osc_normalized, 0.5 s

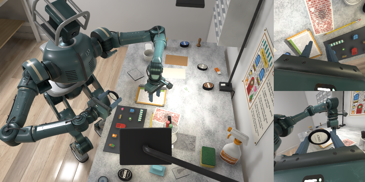R 400 8 233, -14 99 -1, 99 14 1, 69. L 468 230 113, 1 0 -100, 2 -100 0, 45. Base. Camera 1053 -401 1086, -52 44 -73, 67 75 -2

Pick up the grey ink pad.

[0.000, 0.000, 0.000, 0.000, 0.000, 0.000, -0.13, 0.000, 0.000, 0.000, 0.000, 0.000, 0.000, 0.18, 0.115, -0.206, 0.412]
